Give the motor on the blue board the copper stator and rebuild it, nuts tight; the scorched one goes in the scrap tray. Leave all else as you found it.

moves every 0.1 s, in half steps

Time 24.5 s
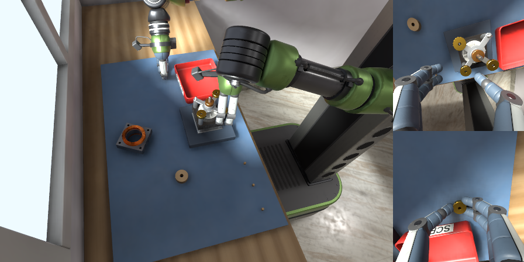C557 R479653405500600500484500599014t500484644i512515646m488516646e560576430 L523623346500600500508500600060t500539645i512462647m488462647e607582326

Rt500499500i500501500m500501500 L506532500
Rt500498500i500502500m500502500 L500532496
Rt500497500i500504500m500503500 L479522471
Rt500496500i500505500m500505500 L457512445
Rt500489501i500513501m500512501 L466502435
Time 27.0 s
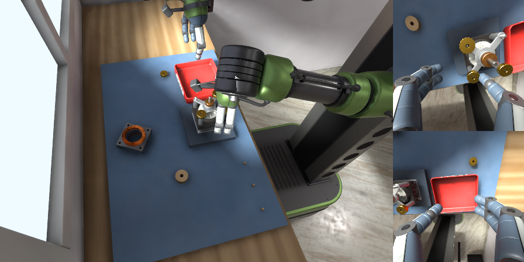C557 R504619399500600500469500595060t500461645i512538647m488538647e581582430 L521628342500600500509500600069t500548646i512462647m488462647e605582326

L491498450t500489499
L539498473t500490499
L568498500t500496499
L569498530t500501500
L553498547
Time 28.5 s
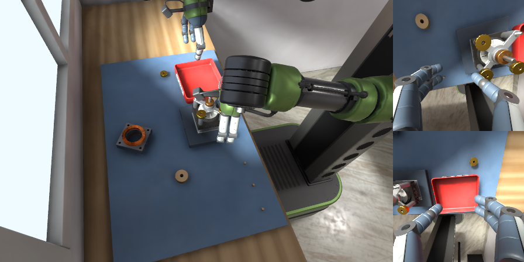C557 R503619399500600500469500595060t500461645i512538647m488538647e581582430 L526628337500600500508500600053t500532645i512462647m488462647e610583325

L509500550t500508501
R500500502 L471500539t500506500
L463500521t500502500
L476500509
hold
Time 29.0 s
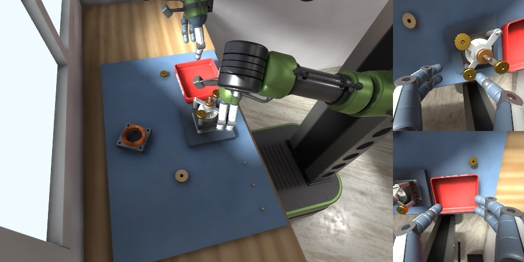C557 R503619399500600500469500595060t500461645i512538647m488538647e581582430 L524628345500600500508500600061t500541646i512462647m488462647e608582326

Lt500498500
hold
hold
Lt500498500
hold
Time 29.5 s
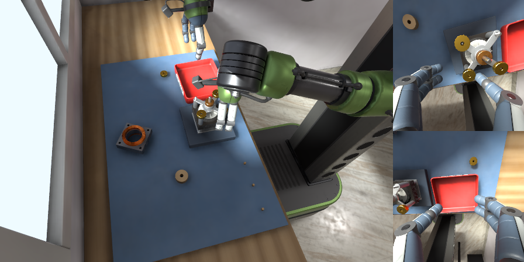C557 R504619399500600500469500595060t500461645i512538647m488538647e581582430 L524628345500600500508500600061t500540646i512462647m488462647e608582326

R500500498 Lt500498500
hold
Lt500497500
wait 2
L479498475
L459498453
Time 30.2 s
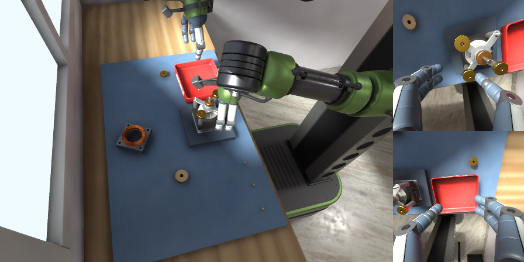C557 R503619399500600500469500595060t500461645i512538647m488538647e581582430 L523628344500600500508500600061t500541646i512462647m488462647e608582326

L463498441t500496499
L491500446t500490499
L537502471t500490499
L566498502t500496500
L569496530t500502501
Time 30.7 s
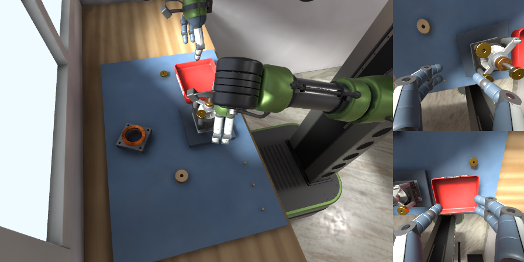C557 R503619398500600500469500595060t500461645i512538647m488538647e581582430 L523628336500600500508500600055t500535645i512462647m488462647e607582325

L551498547
L509500544t500508501
L467500527
L438500494t500502500
L431498468
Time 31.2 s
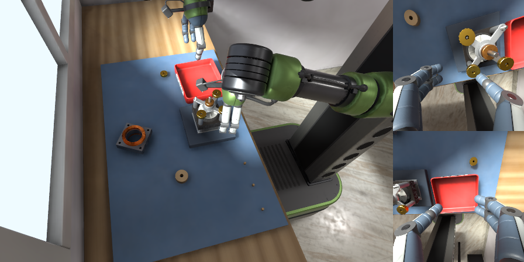C557 R504619399500600500469500595060t500461645i512538647m488538647e581582430 L525628343500600500509500600065t500544646i512462647m488462647e609582326

L453498453t500494500
L489498450t500488500
L539500473t500489499
L568498500
L569498530t500500499
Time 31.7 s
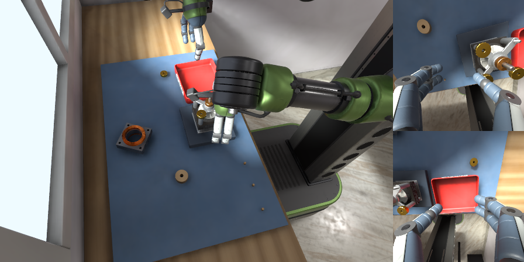C557 R503619399500600500469500595060t500461645i512538647m488538647e581582430 L523628336500600500508500600055t500535645i512462647m488462647e607582325

L551498547t500504501
L507500544t500507501
L467498527t500506501
L438500494t500502500
L433498468
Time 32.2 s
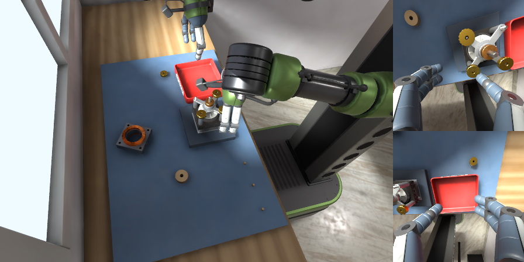C557 R504619399500600500469500595060t500461645i512538647m488538647e581582430 L525628343500600500509500600065t500544646i512462647m488462647e609582326

L453498453t500494500
L489498450t500489500
L537500473t500489500
L568498500
L571498530t500499500
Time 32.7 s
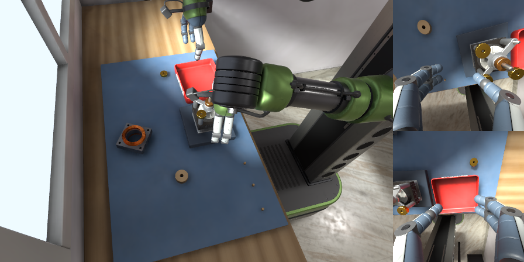C557 R503619399500600500469500595060t500461645i512538647m488538647e581582430 L522628336500600500508500600055t500535645i512462647m488462647e607582325

L555500547t500504500
L509500544t500507501
L467500527t500506500
L436500494t500502500
L431500468
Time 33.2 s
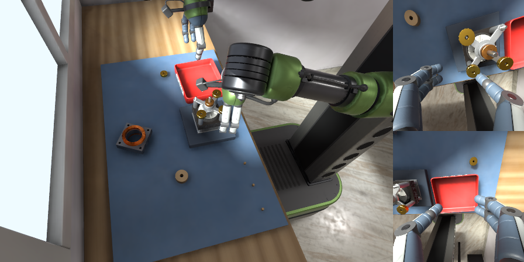C557 R504619399500600500469500595060t500461645i512538647m488538647e581582430 L525628343500600500509500600065t500544646i512462647m488462647e609582326

L453498453t500495500
L491498450t500489500
L539500473t500489500
L568498500t500495500
L569498530t500500499
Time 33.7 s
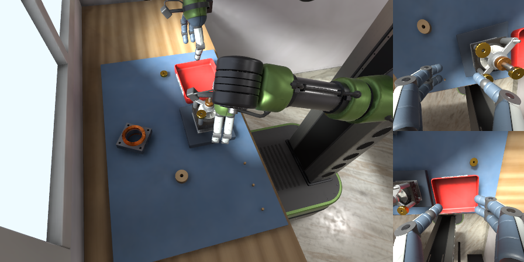C557 R503619399500600500469500595060t500461645i512538647m488538647e581582430 L523628336500600500508500600055t500534645i512462647m488462647e607582325

L553500547t500504500
L507500548t500507501
L471500539t500496501i500504500m500504500
L463502533t500488500i500512500m500512500
L477504533t500495500i500512500m500512500
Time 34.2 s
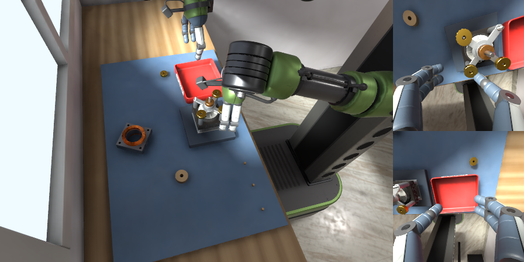C557 R503619399500600500469500595060t500461645i512538647m488538647e581582430 L525628345500600500509500600053t500537646i512466647m488466647e609582326

L493504532t500499499i500500499m500500499
L503504528t500498499i500498499m500498499
L505502520t500488497i500507498m500507498
Lt500483496i500513498m500513498
Lt500496501i500504501m500504501
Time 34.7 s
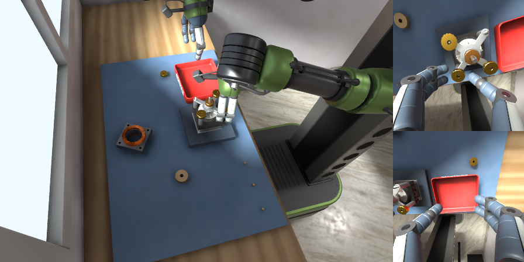C557 R503619399500600500469500595060t500461645i512538647m488538647e581582430 L524629350500600500508500600030t500524643i512476645m488476645e608582327

Lt500497502i500505501m500505501
Lt500501502i500499501m500499501
Lt500496499i500504499m500504499
Lt500498500i500503500m500503500
Lt500496500i500504500m500504500
Lt500497501i500503501m500503501
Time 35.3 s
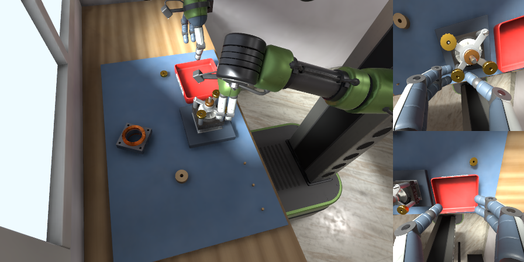C557 R503619399500600500469500595060t500461645i512538647m488538647e581582430 L524629350500600500508500600021t500520645i512481646m488481646e608582327

Lt500496500i500504500m500504500
Lt500499500i500501500m500501500
Lt500495498i500503499m500503499
Lt500491496i500507497m500506497
L502498500500498500500t500489495i500508497m500508497
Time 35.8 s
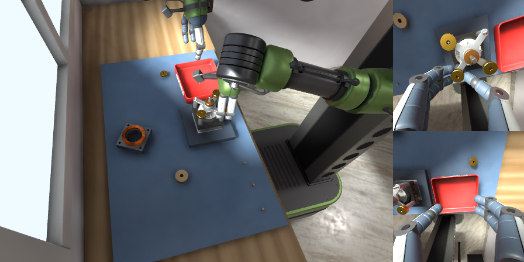C557 R503619399500600500469500595060t500461645i512538647m488538647e581582430 L524629350500600500508500600016t500517645i512484646m488484646e609582327

L502498500500486500500i500508497
L500496500500470500500t500490496i500509497m500508497
L500494498500458500500t500490497m500508498
L500492498500456500500
L502492498500468500500
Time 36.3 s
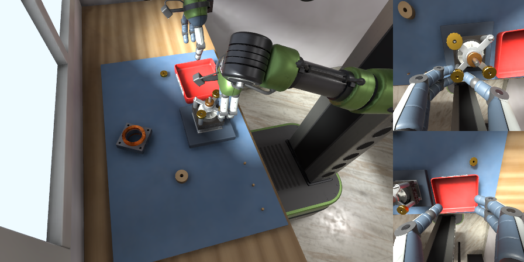C557 R503619399500600500469500595060t500461645i512538647m488538647e581582430 L524628350500600500489500599014t500516644i512485646m488485646e611583327

L502490500
L502488500
L502486500500498502500
L502486500
L502488500
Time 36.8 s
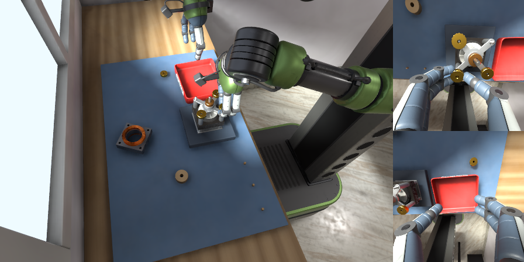C557 R503619399500600500469500595060t500461645i512538647m488538647e581582430 L524626350500600500481500598014t500516644i512484646m488485646e613583327

L502490500
hold
hold
hold
R515498474500494500500 L507490478500498500500
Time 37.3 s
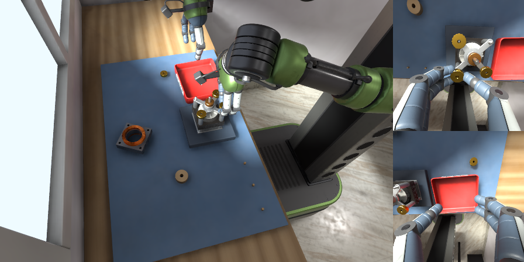C557 R503619399500600500469500595060t500461645i512538647m488538647e581582430 L524625350500600500481500598014t500516644i512484646m488485646e613583327

R527498447500488500500 L513484452500496500500
R542498415500480500500 L522484419500494500500
R551500397500476502500 L529492397500492500500
R557502385500474500500 L531504385500492500500
R557504385500474500500 L531518387500490500500
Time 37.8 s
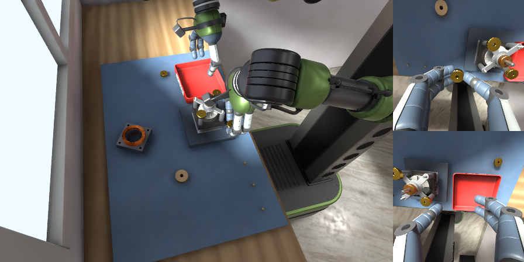C557 R512619380500600501455499589060t500461645i512538647m488538647e583582428 L528624332500600501476499597014t500516644i512484646m488485646e617583325

R549514401500476500500 L526548407498490500500
R536524425498480500500 L520580432498490500500
R523522457498488500500 L511604464498490500500
R511512480 L506614484498492500500
L504602496498492500500
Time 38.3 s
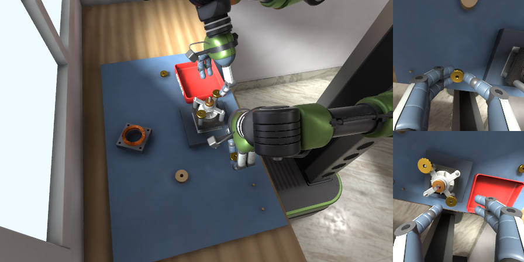C557 R518623368500600501446499584060t500461645i512538647m488538647e582582425 L531642321500600500469500595014t500516644i512484646m488485646e620583325

L502582500498494500500
L502560502
L502544502
L502526502
hold
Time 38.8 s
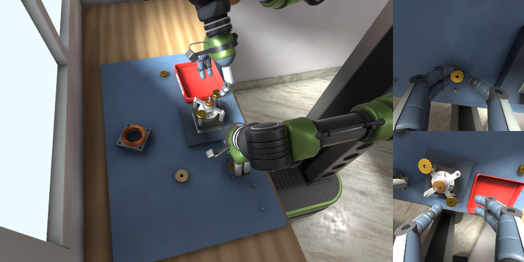C557 R518623368500600500446500584060t500461645i512538647m488538647e582582425 L531653321500600500467500595014t500516644i512484646m488485646e620583325

hold
hold
hold
R502512500500498500500 Lt500493498i500506498m500506498
R502524500 Lt500498499i500502499m500502499
R502532500 Lt500501500i500499500m500499500
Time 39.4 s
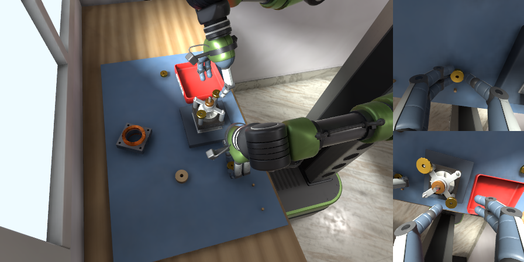C557 R518625368500600500445500584060t500461645i512538647m488538647e582582425 L531653321500600500467500595015t500517645i512484646m488485646e620583325

R502532508500498500500 Lt500502500i500498500m500498500
R505522540 Lt500503500i500497500m500497500
R504510572 Lt500504500i500496500m500495500
R492502576 Lt500511500i500489500m500488500
R475500553t500506500 Lt500512501
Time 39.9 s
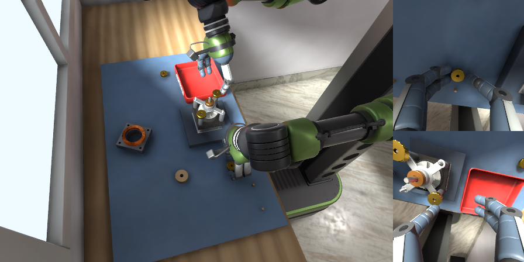C557 R518629377500600500444500583064t500457646i512538647m488538647e586583428 L531653321500600500467500595031t500525645i512476646m488476646e620583325

R456498503t500507500 Lt500507501
R451498459t500503500 L498496500i500498500m500497500
R468498431 L500476500
R494498428t500496500 L500450498t500506500i500496500m500496500
R527500459t500493501 L502420500500494500500t500510500i500490500m500490500
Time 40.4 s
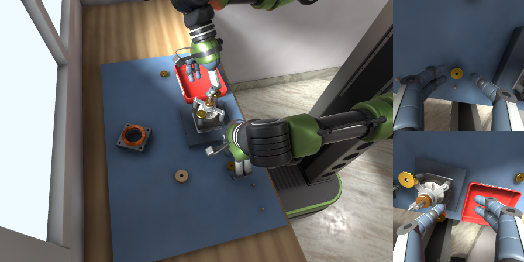C557 R511629369500600500444500583057t500463645i512538647m488538647e577581423 L531648321500600500467500595045t500532646i512470646m488470646e620583325

R548498499t500493501 L504400500500488500500
R551498543t500496500 L504388500500482500500
R538498569 L500386498500478500500
R512500568 L492392484500476500500
R481500548t500509500 L483404470500474500500
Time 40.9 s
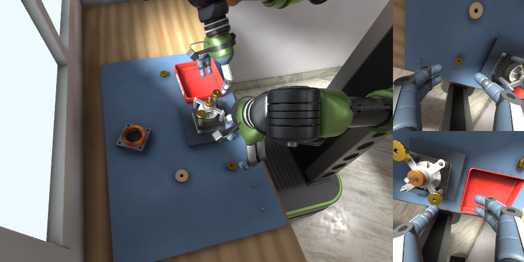C557 R518628377500600500444500583065t500456645i512538647m488538647e586583428 L531626319500600500455500589059t500539645i512462646m488462646e622583326

R458500501t500509500 L473430455500478500500
R453500461t500504500 L469458449500482500500
R468498433 L479482459
R492498430t500496501 L491492476500494500500
R525498459t500492501
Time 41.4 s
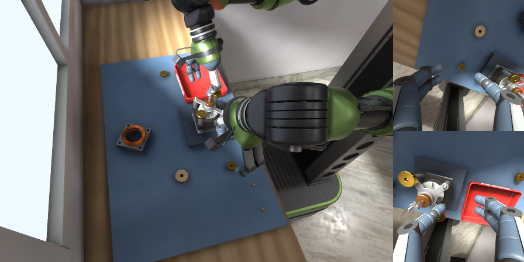C557 R511629369500600500444500583056t500465645i512538647m488538647e578581424 L526619312500600500446500584059t500539645i512462646m488462646e616583323

R548498499t500491501
R549498543t500496500 L504498502500500500500
R538498569
R510500568
R481500548t500509500
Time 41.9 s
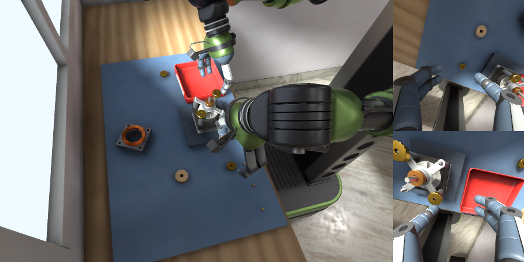C557 R518628377500600500444500583065t500456646i512538647m488538647e586583428 L526619311500600500446500584059t500539645i512462646m488462646e615583323

R458500501t500509500
R453500459t500504500
R468498433t500501500
R492498430t500495500
R523498461t500491501
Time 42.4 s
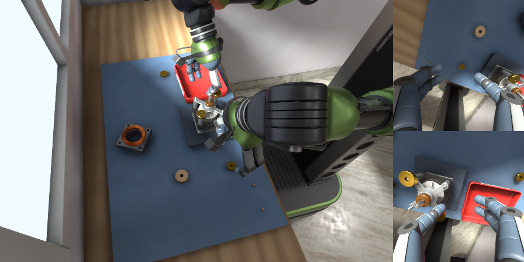C557 R511628369500600500444500583056t500465645i512538647m488538647e578581424 L525619312500600500446500584059t500539645i512462646m488462646e615583323

R546498499t500490501
R549498543t500496500
R540498569
R512500568t500505500
R481500546t500510500
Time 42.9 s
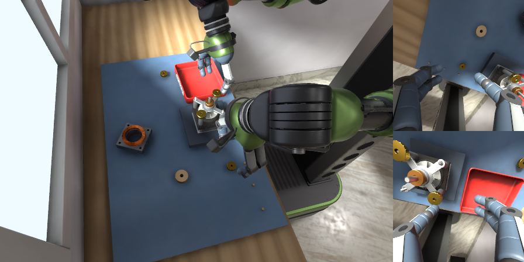C557 R518628377500600500444500583064t500457646i512538647m488538647e586583428 L526619311500600500446500584059t500539645i512462646m488462646e615583323

R458500499t500509500
R453500459t500503500
R468498435
R492496432t500495500
R527498457t500491501
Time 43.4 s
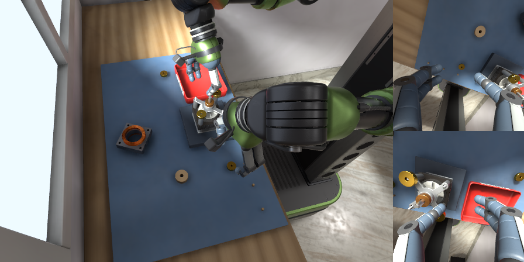C557 R511628369500600500444500583056t500465645i512538647m488538647e578581424 L526619312500600500446500584059t500539645i512462646m488462646e615583323

R552498487t500491501
R548498507t500496500
Rt500500499
hold
Rt500502500
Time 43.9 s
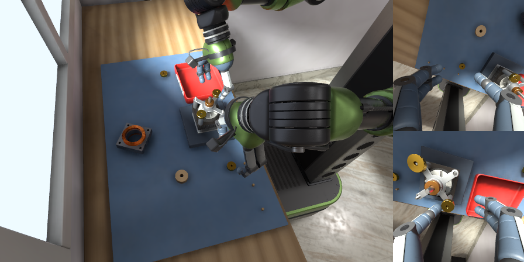C557 R518628369500600500444500583061t500459645i512538647m488538647e583582425 L526619312500600500446500584059t500539645i512462646m488462646e615583323

hold
hold
R507498534
R510500562t500502500
R496500570t500503500
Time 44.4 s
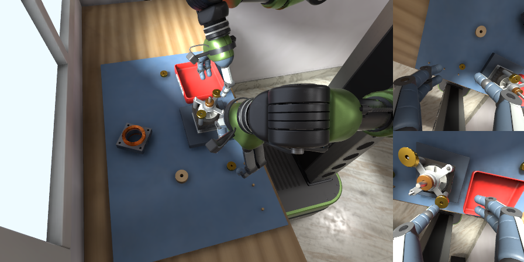C557 R519628374500600500444500583066t500455646i512538647m488538647e585583427 L526619311500600500446500584059t500539645i512462646m488462646e615583323

R477500547t500508500
R458500501t500508500
R453500459t500503500
R470498435t500499500
R492498432
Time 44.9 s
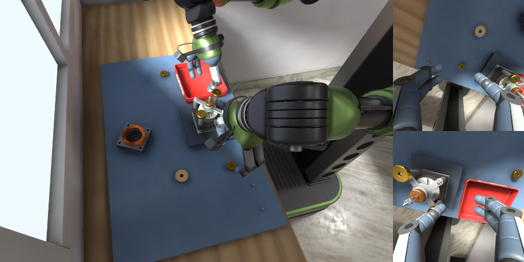C557 R511628372500600500444500583053t500468645i512538647m488538647e579581425 L526619312500600500446500584059t500539645i512462646m488462646e615583323

R525500461t500491501
R548498499t500491501
R551498543t500496500
R538498569t500500499
R510500568
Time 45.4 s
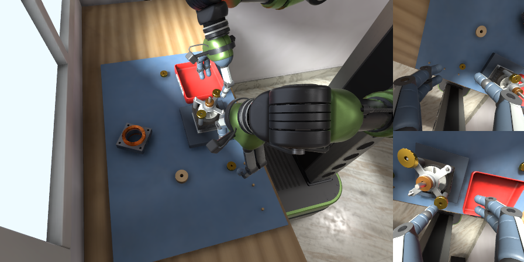C557 R518628374500600500444500583068t500453645i512538647m488538647e584583427 L526619311500600500446500584059t500539645i512462646m488462646e616583323

R481500546t500510500
R458500499t500509500
R453500459t500504500
R468498435t500501500
R492498432t500495501
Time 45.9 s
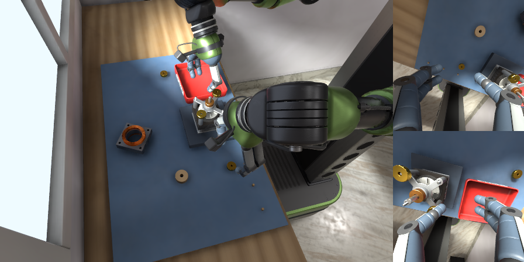C557 R511628372500600500444500583053t500468645i512538647m488538647e579581425 L526619312500600500446500584059t500539645i512462646m488462646e615583323

R525498461t500492501
R548498497t500491501
R549498541t500496500
R538500569
R510500568t500504500
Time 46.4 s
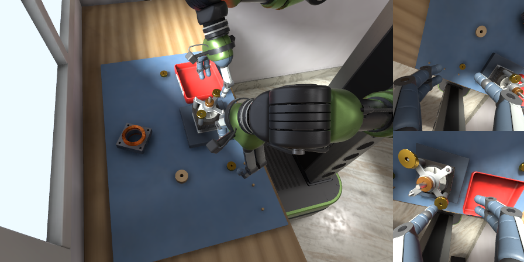C557 R518628374500600500444500583068t500453646i512538647m488538647e584582427 L526619311500600500446500584059t500539645i512462646m488462646e616583323

R481500548t500509500
R458500499t500509500
R453500459
R468498433t500501500
R494498432t500496500
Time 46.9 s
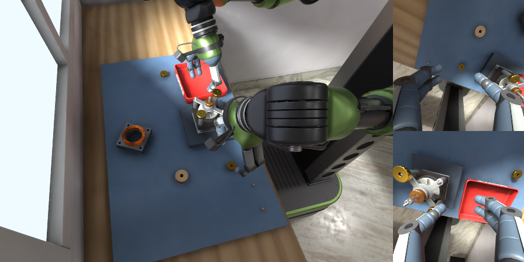C557 R511628372500600500444500583053t500468645i512538647m488538647e579581425 L525619312500600500446500584059t500539645i512462646m488462646e615583323

R525498461t500492501
R546498501t500493501
R549498543t500498500
R536500569
R508500566
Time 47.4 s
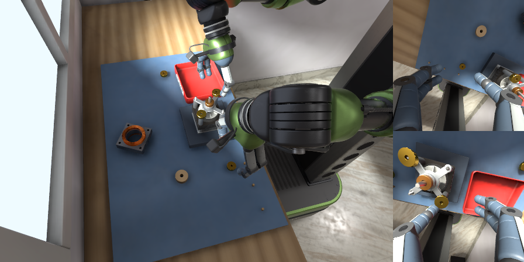C557 R518628374500600500444500583065t500456646i512538647m488538647e584582427 L526619311500600500446500584059t500539645i512462646m488462646e616583323

R479502545t500508500
R460500499
R455500459t500501500
R470498435
R494498430t500495500
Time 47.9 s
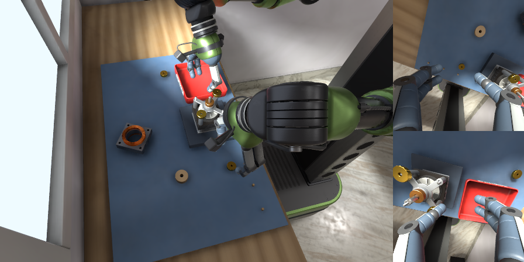C557 R511628372500600500445500583053t500468645i512538647m488538647e579581425 L526619312500600500446500584059t500539645i512462646m488462646e615583323

R529500457t500491501
R552498485t500504501i500496500m500496500
R552500497498502502500t500512500i500488500m500488500
R538502491498504500500t500500499i500488500m500488500
R525506481500506500500t500501499i500496500m500496500
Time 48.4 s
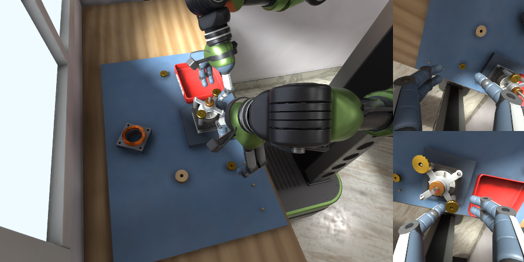C557 R519628367500600500445500584045t500466645i512528647m488528647e583582425 L526619311500600500446500584059t500539645i512462646m488462646e616583323

R517506476500506500500t500506499i500497499m500497499
R512504482t500513498i500495498m500495498
Rt500502500i500496500m500496500
Rt500503501i500497501m500497501
Rt500501500i500500501m500500501
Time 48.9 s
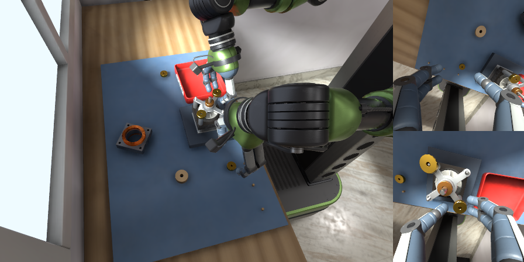C557 R521629364500600500447500585035t500473645i512524647m488524647e584582425 L526619311500600500446500584059t500539645i512462646m488462646e615583323

Rt500507499i500496499m500496499
Rt500506500i500494500m500494500
R500500500t500510501i500495500m500495500
Rt500503501i500496500m500496500
Rt500504500i500495500m500495500
